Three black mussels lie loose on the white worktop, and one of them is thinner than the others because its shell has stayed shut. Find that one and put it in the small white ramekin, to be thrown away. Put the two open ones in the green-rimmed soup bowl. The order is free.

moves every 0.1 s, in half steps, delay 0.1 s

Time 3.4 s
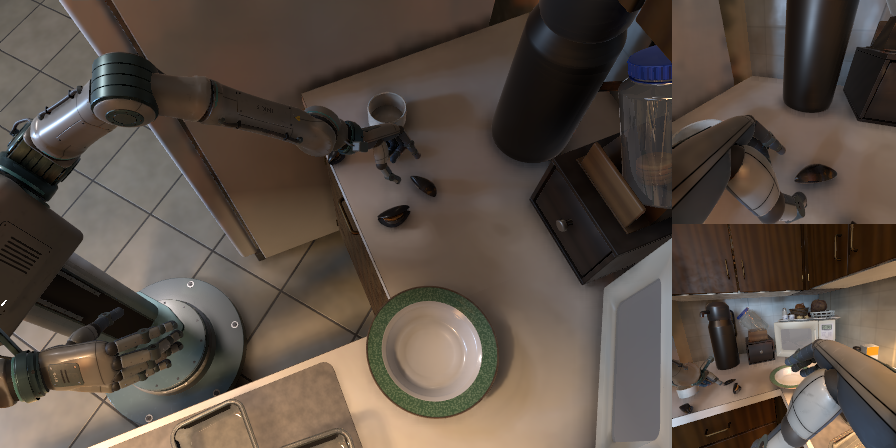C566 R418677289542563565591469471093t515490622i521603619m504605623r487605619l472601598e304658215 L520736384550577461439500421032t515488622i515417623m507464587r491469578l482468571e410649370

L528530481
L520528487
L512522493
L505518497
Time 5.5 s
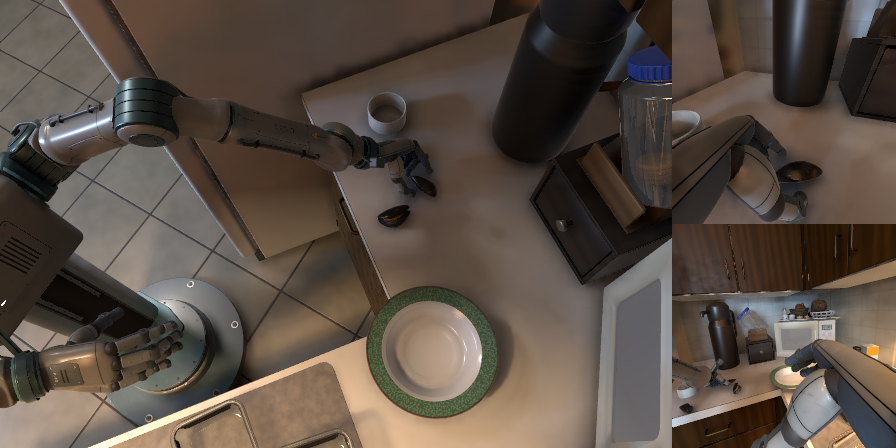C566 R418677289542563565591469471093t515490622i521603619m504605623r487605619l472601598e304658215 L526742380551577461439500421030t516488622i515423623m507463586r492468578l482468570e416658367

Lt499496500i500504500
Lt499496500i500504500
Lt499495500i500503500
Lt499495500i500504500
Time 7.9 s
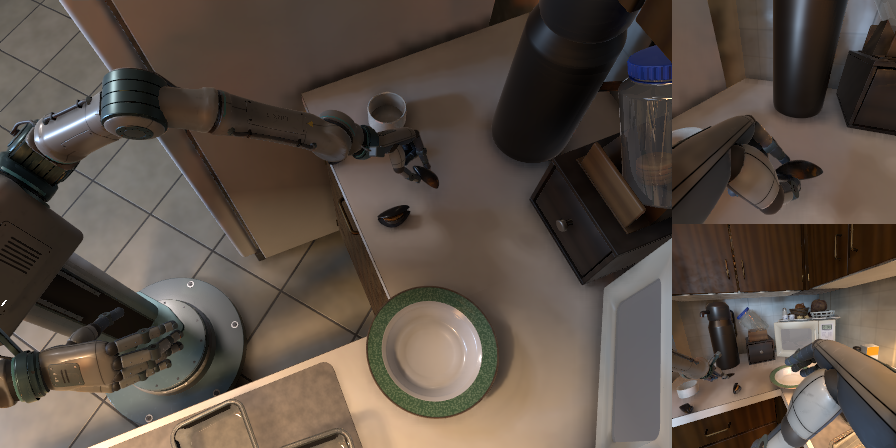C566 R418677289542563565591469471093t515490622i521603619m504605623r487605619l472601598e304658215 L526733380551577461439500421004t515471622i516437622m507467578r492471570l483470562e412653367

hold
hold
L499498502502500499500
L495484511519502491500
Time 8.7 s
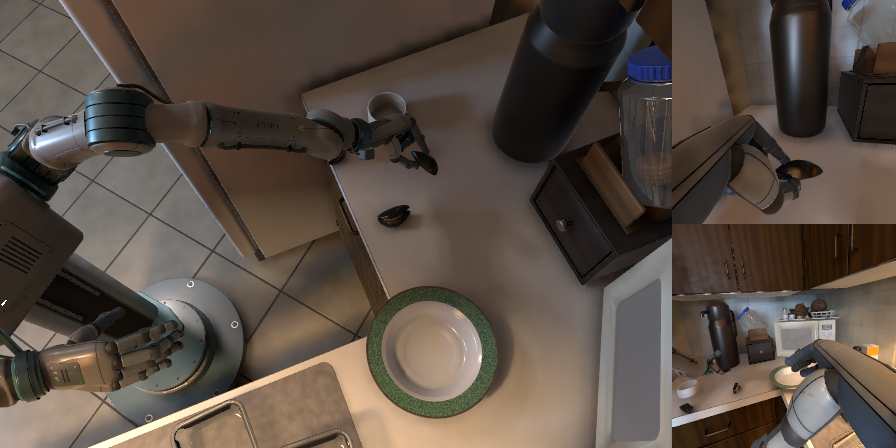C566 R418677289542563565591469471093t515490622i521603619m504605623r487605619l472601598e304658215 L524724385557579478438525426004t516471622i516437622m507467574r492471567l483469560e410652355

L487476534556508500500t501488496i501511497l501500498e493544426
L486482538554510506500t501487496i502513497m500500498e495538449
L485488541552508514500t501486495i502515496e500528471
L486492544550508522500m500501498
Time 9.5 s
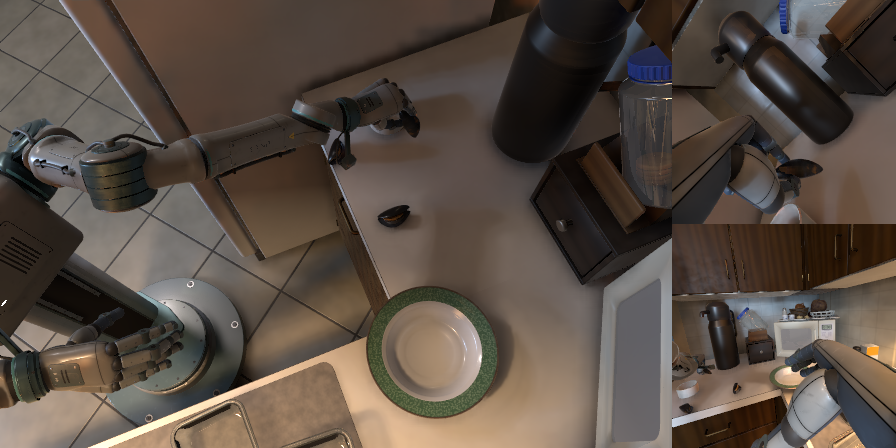C566 R418677289542563565591469471093t515490622i521603619m504605623r487605619l472601598e304658215 L518718402545584531422554469002t517470621i516437622m507468570r492471564l483469557e408659341

L485504550525514546500i501507499m500500501r500500499
L488502546517514544500m500500502l501500502
L489500541509512537500t501491497
L494498523503508521500t501489496i501508498l500500501
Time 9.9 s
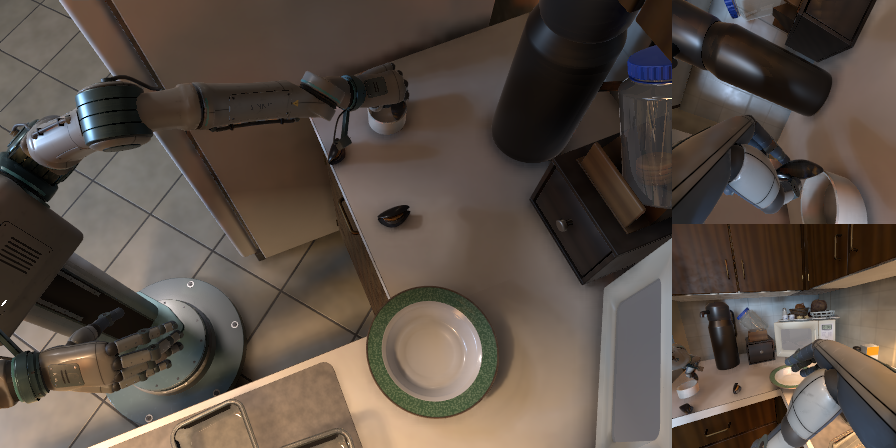C566 R418677289542563565591469471093t515490622i521603619m504605623r487605619l472601598e304658215 L514719414521585547405530488004t516471622i516437622m507468570r492471564l483469557e408648362

Lt500493498i500504499
Lt500495499i501506499r499499499l501500502
Lm500499501r499499500
Lm500499502
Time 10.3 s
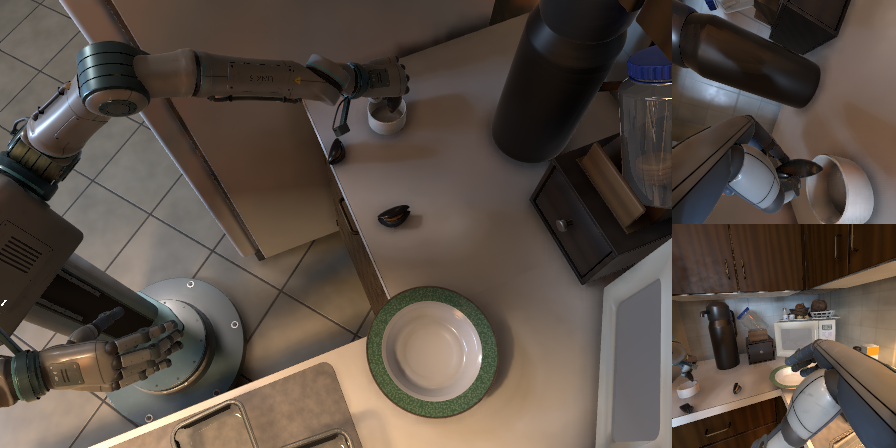C566 R418677289542563565591469471093t515490622i521603619m504605623r487605619l472601598e304658215 L513718418512586549402517493003t517470622i515436622m507468572r492471565l483469557e407645372

Lt500493498i501507498l501500502
L499502504
hold
hold
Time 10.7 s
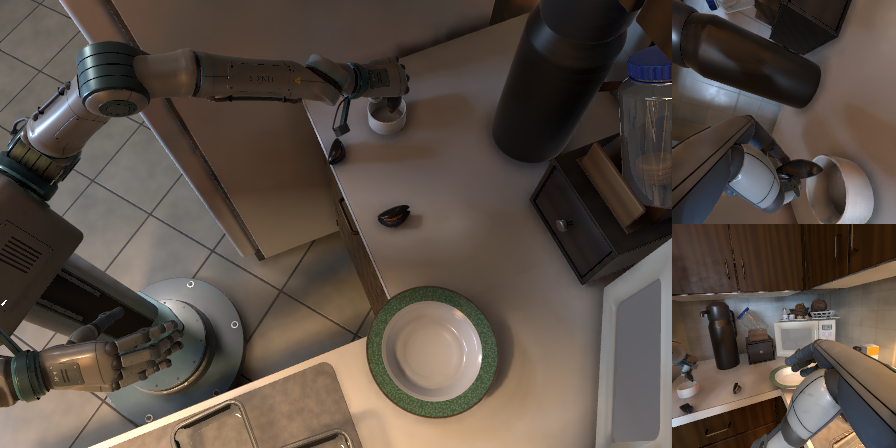C566 R418677290542563565591469471093t515490622i521603619m504605623r487605619l472601598e304658215 L513718418512587549402517493004t517471622i516437622m507467573r492470566l483469559e407645372

hold
hold
L497512518
L496526532
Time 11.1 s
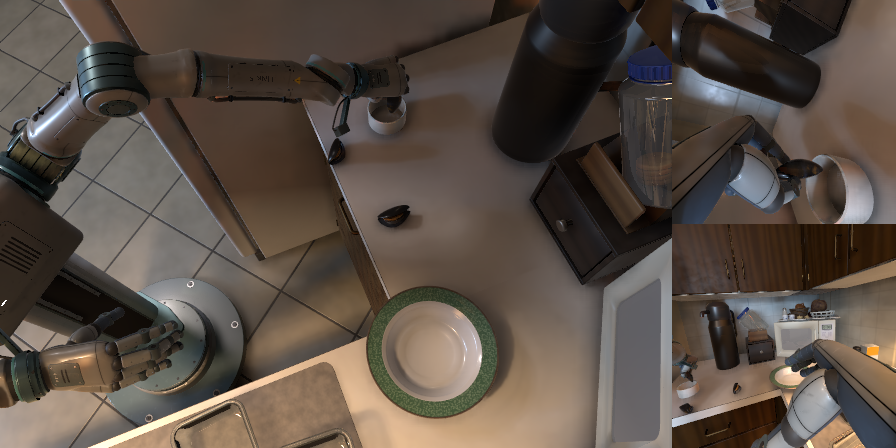C566 R418677289542563565591469471093t515490622i521603619m504605623r487605619l472601598e304658215 L513719419512586549402518493004t517471622i516437622m507467574r492470566l483469559e407645372

L497542528
L499550512
L499544502
L501532498
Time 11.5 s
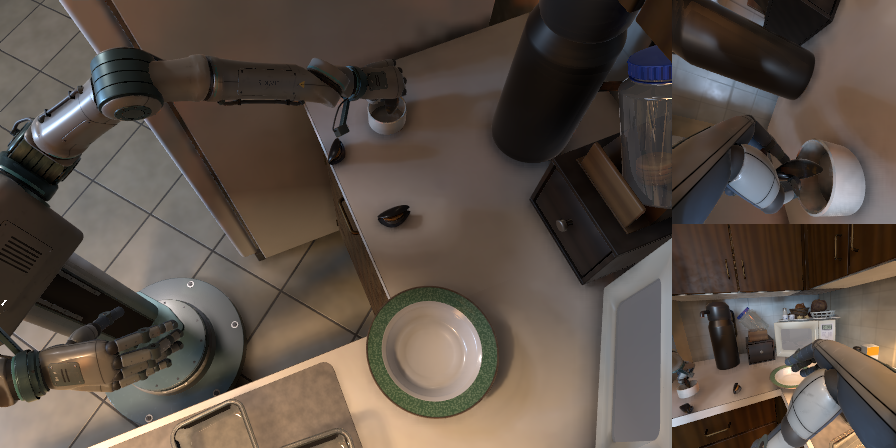C566 R418677290542563565591469471093t515490622i521603619m504605623r487605619l472601598e304658215 L512728424512587549402517493004t517471622i516437622m507467574r492470566l483469559e410649373

L500516500
hold
hold
hold
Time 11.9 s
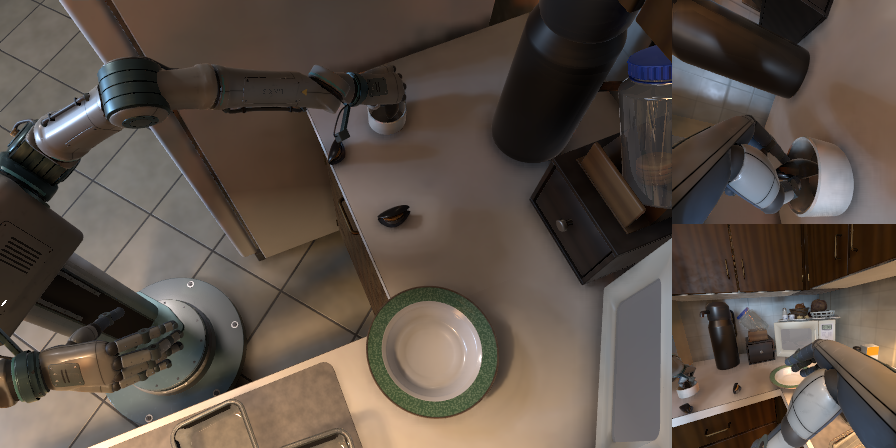C566 R418677290542563565591469471093t515490622i521603619m504605623r487605619l472601598e304658215 L512731424512587549402517493004t517471622i516437622m507467574r492470566l483469559e412652371

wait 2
L499500498
L499498496
L501498498
hold
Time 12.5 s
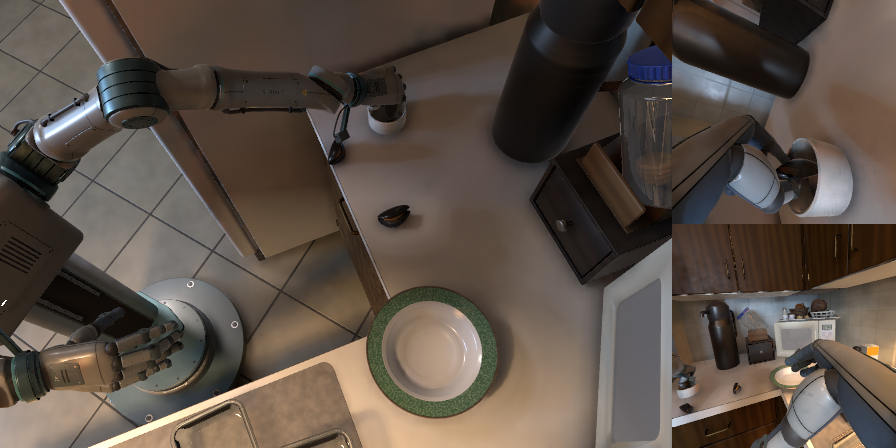C566 R418677290542563565591469471093t515490622i521603619m504605623r487605619l472601598e304658215 L512731423512587549402517493004t517471622i516437622m507467574r492470566l483469559e412652371

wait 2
Lt500496499i500503500r500500499l500500501
L500498500t500501500i500501500r500500499l500500499
L500496500t500502500i500498500r500500499l501500500
L500492500t500504500i500496500r499500500l501500500
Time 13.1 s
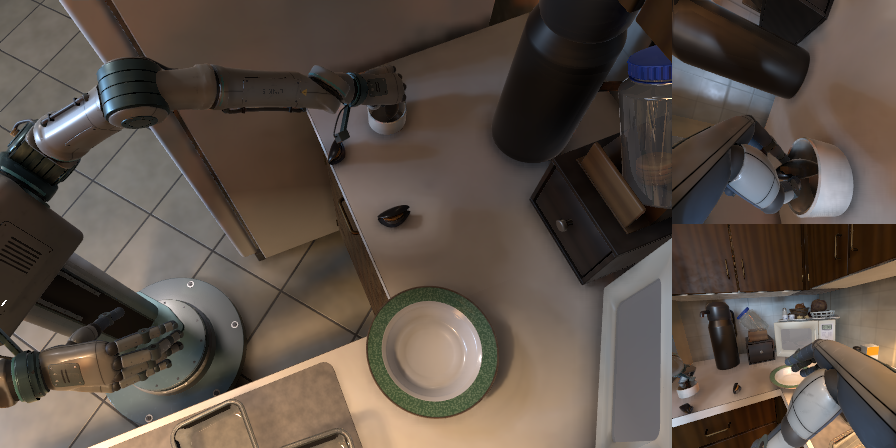C566 R418677289542563565591469471093t515490622i521603619m504605623r487605619l472601598e304658215 L512731423512587549402517493005t517471622i515436623m507467574r492470566l482469559e412652371

L500480500t500508500i500495500m500500502r500500502l500500502
L497462497501504502500t499506500i500495500m500499507r500500503l500499504
L485448486503512503500t499504500i500495500m500498506r500500503l500499508
L467442475507520504500i499495500m499497505r500500503l500499505
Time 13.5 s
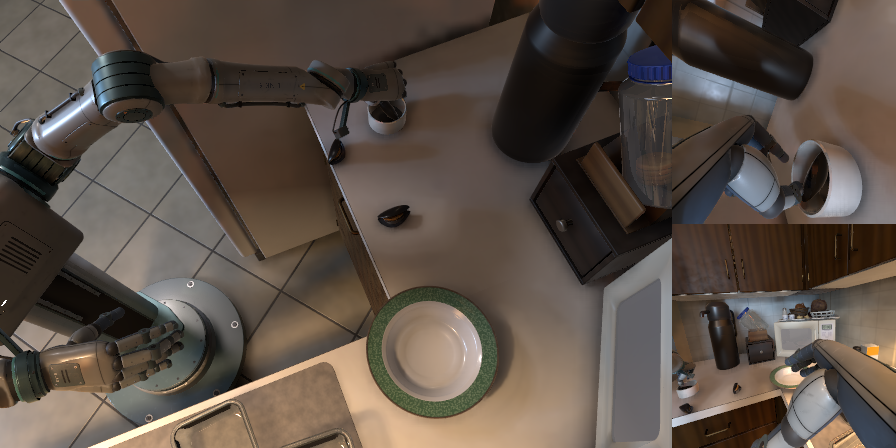C566 R418677289542563565591469471093t515490622i521603619m504605623r487605619l472601598e304658215 L512728423512586549402517493012t516477622i516432623m507467575r492470567l482469559e410649373

L449452457509528505500m499499503r500499503l500499503
L434468445509532505500m500499503r500499503l500499502
L427484439509532506500i500499500r499499503l500499502
L425494439511532507500m500499502r499499503l500499502
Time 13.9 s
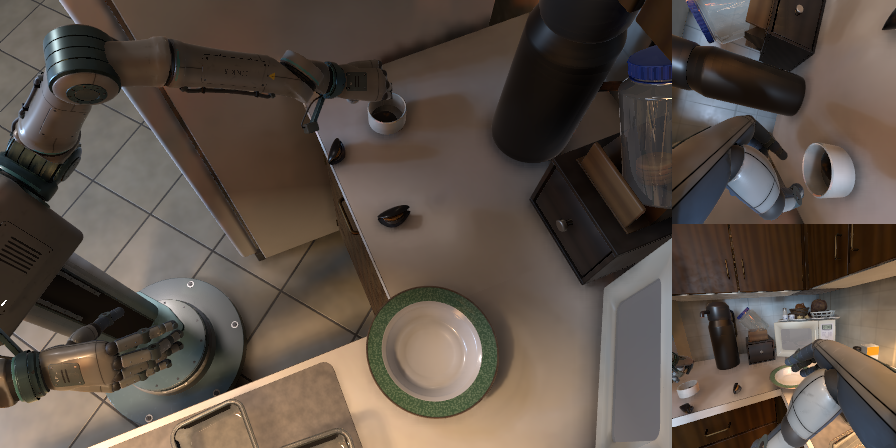C566 R418677290542563565591469471093t515490622i521603619m504605623r487605619l472601598e304658215 L502716414519584551402514514018t516479622i515427623m506464582r492470572l482468565e398636372

L423498438511534507500m500500502r499499503l500499502
L423498438511534507500
L427502439511532505500m500500502r500500502e441474472
L434508445509528505500e451482466
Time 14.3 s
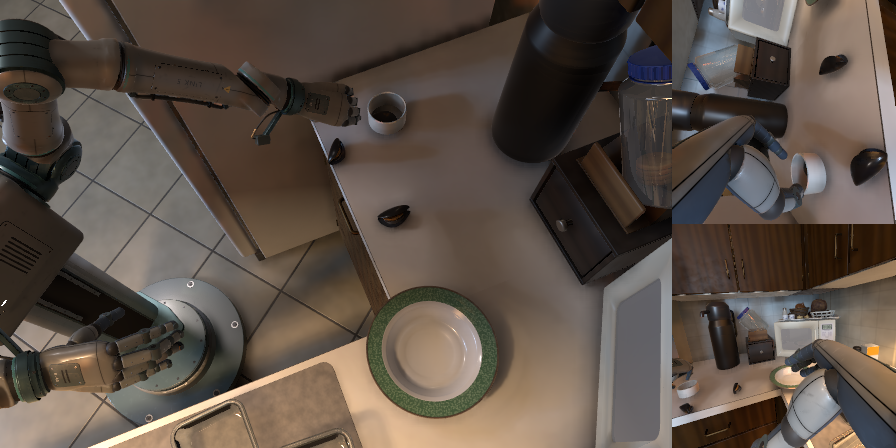C566 R418677289542563565591469471093t515490622i521603619m504605623r487605619l472601598e304658215 L486714401529580552408508539019t516479622i515426623m507464584r491468576l481467567e384627366

L451524460509524505500m500500502r500500502l501501503
L469540475507522504500r500500501
L488548491505518503500
L503542503503512503500
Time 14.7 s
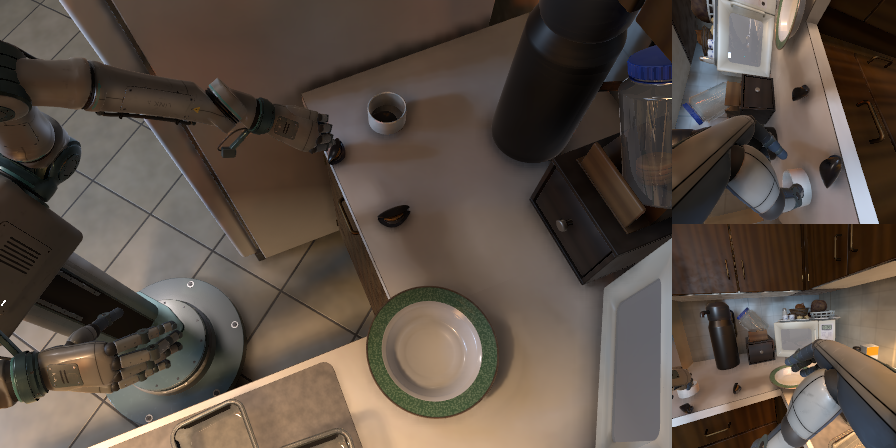C566 R418677289542563565591469471093t515490622i521603619m504605623r487605619l472601598e304658215 L475719392537577552417502556019t516479622i515426623m507464587r491469578l482468570e378626357

L504526507501506502500
hold
hold
hold
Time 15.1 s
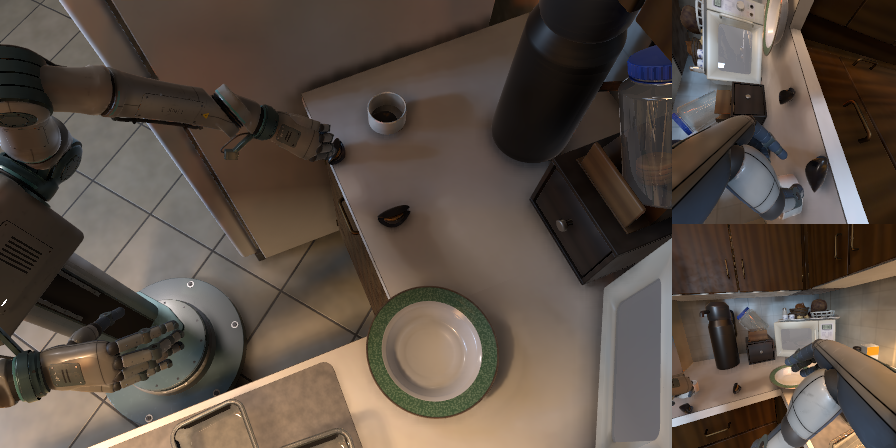C566 R418677290542563565591469471093t515490622i521603619m504605623r487605619l472601598e304658215 L475725393539577551421500561019t516479622i515426623m507464587r491469579l482468570e383628357

L509518506t499506500i500494500
L517538513
L521550516500502500500
L520554518t500502500
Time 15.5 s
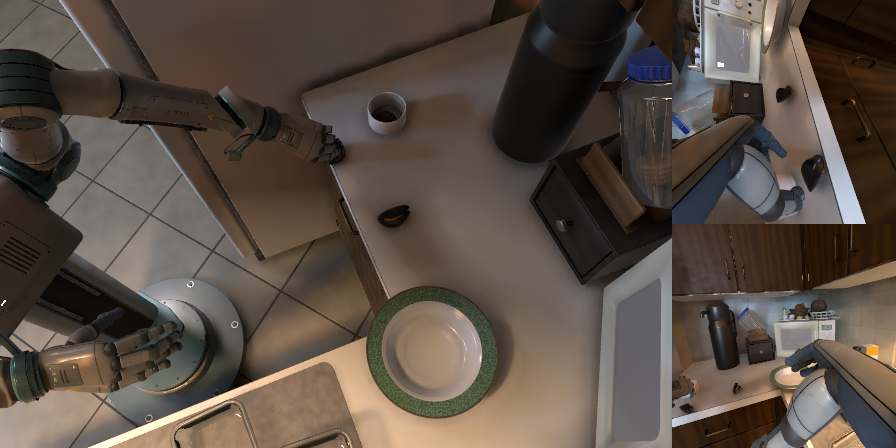C566 R418677289542563565591469471093t515490622i521603619m504605623r487605619l472601598e304658215 L476727394539577551421500561023t515482622i515423623m507464587r491469579l482468570e387631356

L516550517
L511542511
L508534508
L505526505
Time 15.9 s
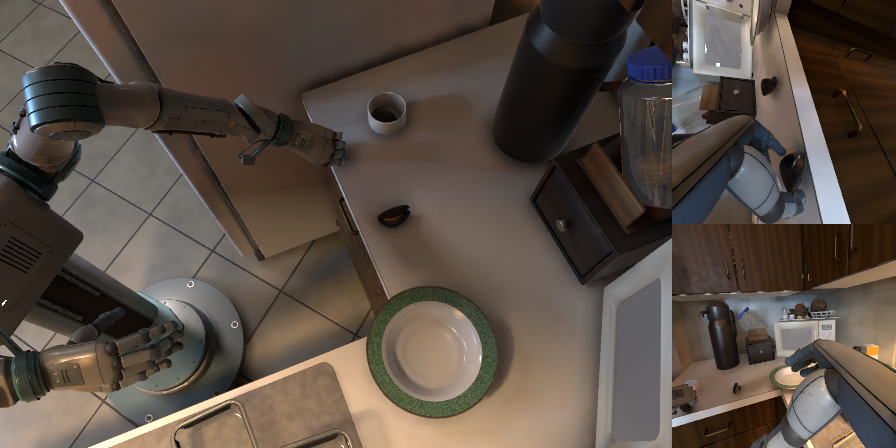C566 R418677290542563565591469471093t515490622i521603619m504605623r487605619l472601598e304658215 L481739397540577550421500562028t515485622i515421623m507464587r491469579l482468570e398638356

hold
L500506500
Lt503500500
hold
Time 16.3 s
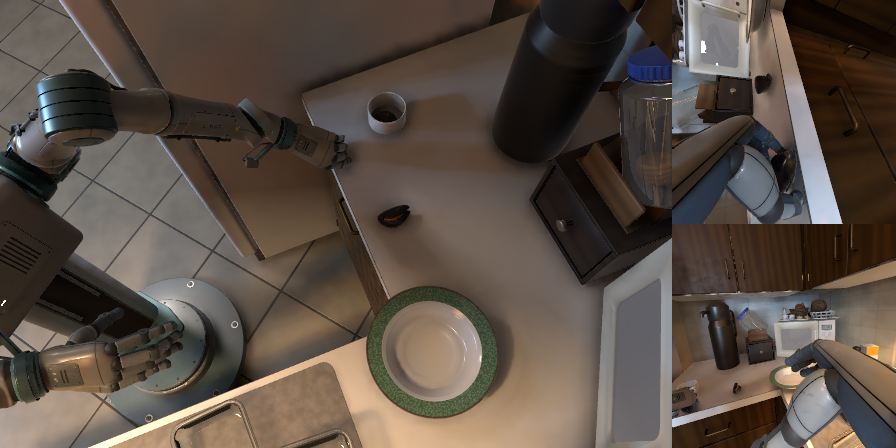C566 R418677289542563565591469471093t515490622i521603619m504605623r487605619l472601598e304658215 L481742398540576551421500562028t512485622i515420623m507464587r491469579l482468570e400640356

Lt504502500i500498500
L500502500t505502500i500497500
L500500500
L500498500t505502501i500499500
Lt506501501
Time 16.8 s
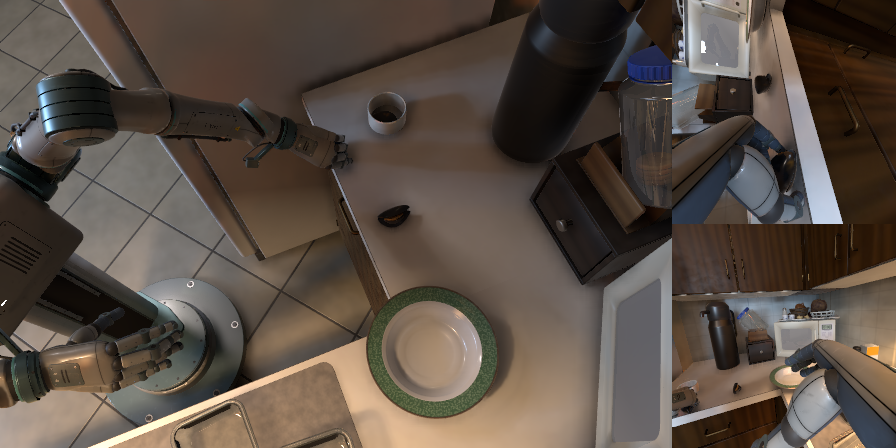C566 R418677289542563565591469471093t515490622i521603619m504605623r487605619l472601598e304658215 L481742398540576551421500562030t513486621i515418623m507464587r491469579l482468570e400640356

Lt505501501
hold
Lt502496500i500507500
Lt501496500
Lt500496500i500507500
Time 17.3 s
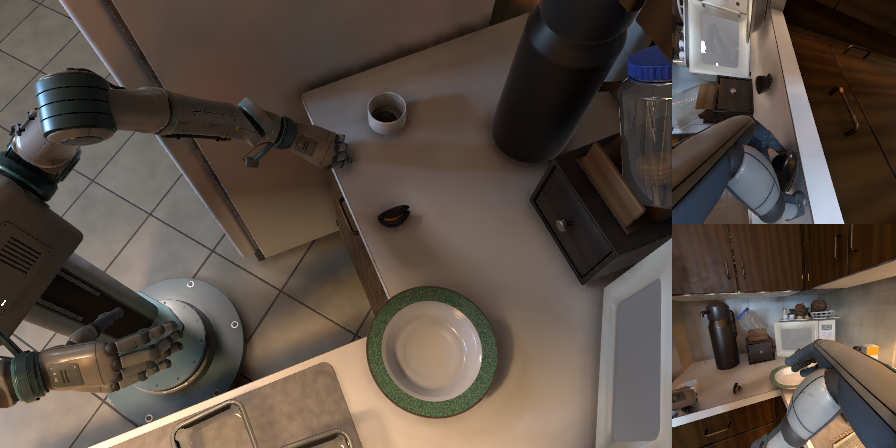C566 R418677289542563565591469471093t515490622i521603619m504605623r487605619l472601598e304658215 L481742398540576551421500562030t515486622i515419623m507464587r491468579l482468570e400640356

Li500505500
hold
Lt501497500i500504500
Lt501502500i500504500
